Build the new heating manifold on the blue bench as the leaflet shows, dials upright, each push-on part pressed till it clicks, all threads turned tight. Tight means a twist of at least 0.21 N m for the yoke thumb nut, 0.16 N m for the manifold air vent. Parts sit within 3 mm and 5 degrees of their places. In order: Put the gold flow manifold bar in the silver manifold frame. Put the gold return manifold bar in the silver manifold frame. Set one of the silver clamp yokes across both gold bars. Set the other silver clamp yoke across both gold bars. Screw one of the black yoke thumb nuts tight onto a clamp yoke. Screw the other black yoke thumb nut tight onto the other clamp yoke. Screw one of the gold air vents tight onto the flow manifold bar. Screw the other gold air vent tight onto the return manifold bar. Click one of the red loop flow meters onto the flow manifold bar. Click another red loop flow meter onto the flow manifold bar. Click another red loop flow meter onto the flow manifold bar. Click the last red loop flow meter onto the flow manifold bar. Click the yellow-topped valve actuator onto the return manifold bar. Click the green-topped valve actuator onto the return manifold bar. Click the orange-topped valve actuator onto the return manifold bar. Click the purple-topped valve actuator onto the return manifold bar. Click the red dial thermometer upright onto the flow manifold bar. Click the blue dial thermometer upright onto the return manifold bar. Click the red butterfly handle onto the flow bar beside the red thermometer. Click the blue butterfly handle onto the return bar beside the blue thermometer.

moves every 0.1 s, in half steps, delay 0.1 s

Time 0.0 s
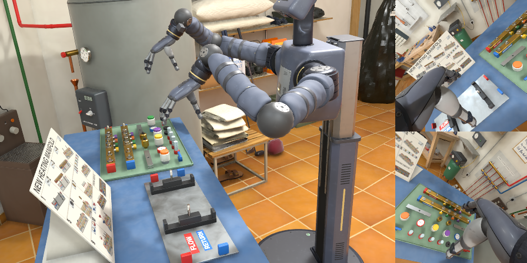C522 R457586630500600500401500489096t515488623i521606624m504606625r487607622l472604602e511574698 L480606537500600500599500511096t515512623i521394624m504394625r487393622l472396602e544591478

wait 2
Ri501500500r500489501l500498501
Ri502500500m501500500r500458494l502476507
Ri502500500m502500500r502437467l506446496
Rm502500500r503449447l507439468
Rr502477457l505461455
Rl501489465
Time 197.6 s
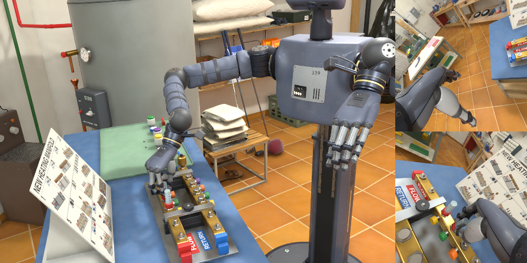C522 R464649497500600492431494427008t515535624i525556626m506558624r490543556l478542550e472590598 L574596434500600500569500572096t515512623i521394624m504394625r487393622l472396602e664581447

R501494502
Rt502519494i497490496m500492497
Rt502521492i497488495m499491496
Rt502522492m499490496
R500496500t502517495i497491497m500492497
R500498500t501506498i499497499m501498499
R500500500t500499500i500501500m501501500
Rt500498500i500502500m500503500
R500498500t500497500i500503500m500504500e499490498
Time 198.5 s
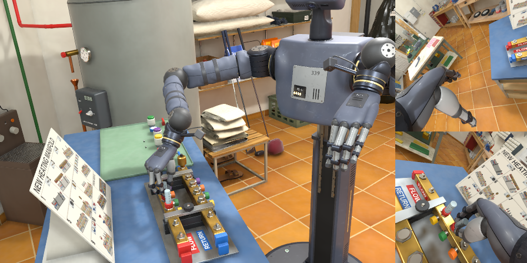C522 R464649497501600493431495427010t515533625i525557626m506559625r490543556l478542550e472590598 L573596434500600500569500572096t515512623i521394624m504394625r487393622l472396602e664581447

R501480502t500496500i500504500m500505500
R500456504t500492499i499511499m500509500r500500503l500499503
R499432514500498500500t500494499i499509499m500506500r500499504
R499418531500496500500t500497500r500498507l501498506
R498428559500492500500i500501500r500499504l500499503
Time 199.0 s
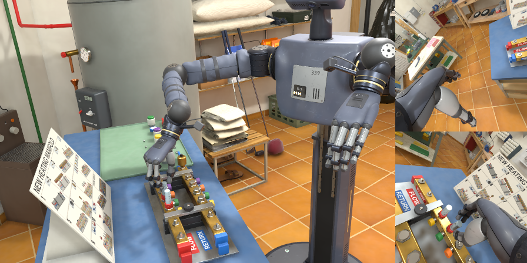C522 R464638499501600493432495427028t515525624i524568625m506568625r490542559l478541553e471583603 L573596433500600500569500572096t515512623i521394624m504394625r487393622l472396602e664581447

R496446584500488500500r500501503
R495472598501486502500r500500502l500500502
R495494605501484502500
R496508607502484499500
R495514605502484499500r500500502l500500502
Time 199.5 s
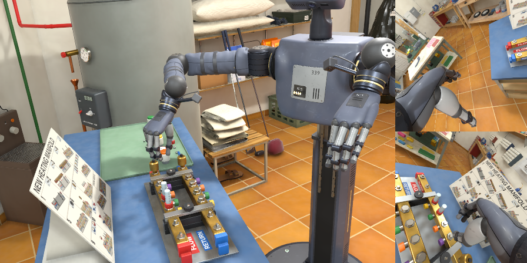C522 R463628520500600493440494420028t515525625i524568625m506568625r490541564l478540557e474581624 L573596434500600500569500572096t515512623i521394624m504394625r487393622l472396602e664581447

R495516605503484501500r500500502
R495516605501484502500r500499501
R495516605500484500500l501499501
R495516605502486499500r500499500
R497516604503486501500
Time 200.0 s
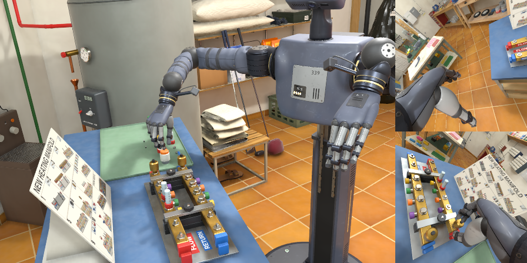C522 R461633552500600493454494411028t515525625i524568625m506568625r490540566l478539560e492579657 L573596434500600500569500572096t515512623i521394624m504394625r487393622l472396602e664581447

R495518605501484502500e570494570
R495518605500484500500e570498563
R495516605500484500500e569500554
R495516605501484502500
R495516605503484501500
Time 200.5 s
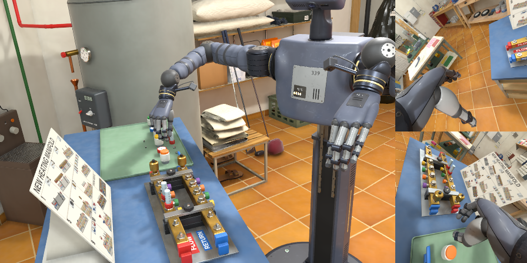C522 R460637577500600494465494406028t515525625i524568625m506568625r490540566l479539560e508578671 L573595434500600500570500572096t515512623i521394624m504394625r487393622l472396602e664581447

R495516605503484501500
R494516604501484502500
R494516604501482502500
R494516604503482501500e540516516
R495518601503484501500e532522511
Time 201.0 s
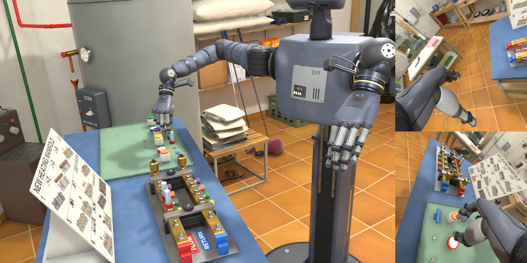C522 R459642609500600495481495402028t515525625i524568625m506568625r490540566l479539560e525580680 L573596434500600500569500572096t515512623i521394624m504394625r487393622l472396602e664581447

R496522595501486502500e523516507
R496526588501488502500e517508506
R496530579503488501500e508510502
R498532555502492499500
R498532529500496500500
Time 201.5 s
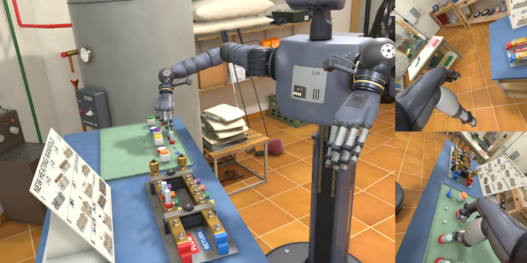C522 R458648631499600495492495400028t515525625i524568625m506568625r490540566l479539560e529583681 L573596434500600500569500572096t515512623i521394624m504394625r487393622l472396602e664581447

R500520512
R499506503
hold
hold
R500514500
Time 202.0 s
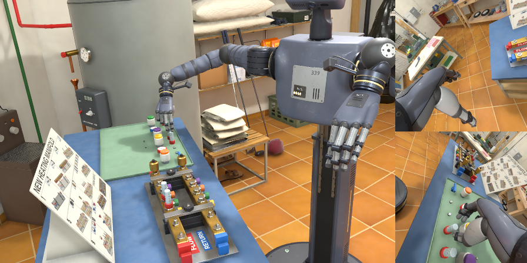C522 R458652635500600495494495400028t515525625i524568625m506568625r490540566l479539560e529585681 L573596434500600500569500572096t515512623i521394624m504394625r487393622l472396602e664581447

R500530500
R499538498
R499540498
R499538498
R500532500
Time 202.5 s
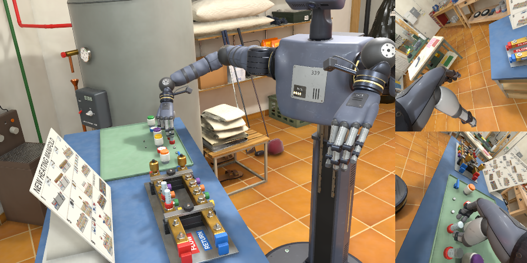C522 R458660635500600495494495400028t515525625i524568625m506568625r490540566l479539560e527586680 L573596434500600500569500572096t515512623i521394624m504394625r487393622l472396602e664581447

R500518500
hold
hold
hold
Rt500506500i500495500m500496500
hold
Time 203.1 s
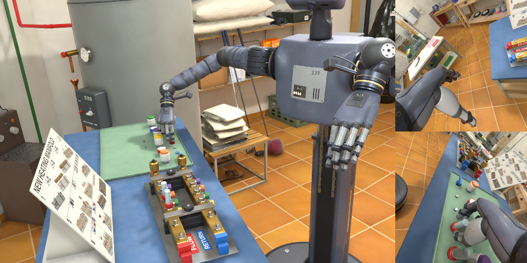C522 R458664635500600495494495400028t515526625i524568625m506568625r490540566l479539560e526587679 L573596434500600500569500572096t515512623i521394624m504394625r487393622l472396602e664581447

Rt500506500i500495500m500495500
Rt500505500i500495500m500495500
Rt500505500i500495500m500495500
Rt500501500i500495500m500495500
Rt500499499i500495500m500495500
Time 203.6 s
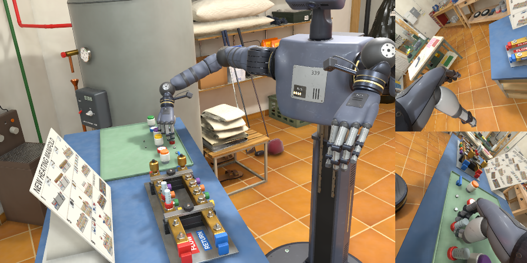C522 R458664635500600495494495400012t515533625i524560626m506560625r490540566l479539560e526587679 L573596434500600500569500572096t515512623i521394624m504394625r487393622l472396602e664581447

Ri499500500m500495500
Rt501507498i499498499m500499499
Rt502515496i499497498m500499498r500501498l500501498
Rt501516496i499494498m499498498r500500497l501500497
Rt501512497m499496498r500500497l501500497
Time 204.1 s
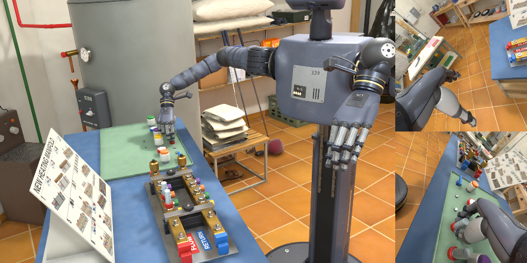C522 R458664635500600495494495400010t515535624i524559625m506559625r490540564l479539558e526587679 L573596434500600500569500572096t515512623i521394624m504394625r487393622l472396602e664581447

R501488497i498492498m499495498r500500497l501500497
R501468495r500500497
R501454474500504500500t501512497m500495498r500500497l500500498
R501452439500510500500i499492497r500500497l500500498
R503458410500514500500t502513496l500500498
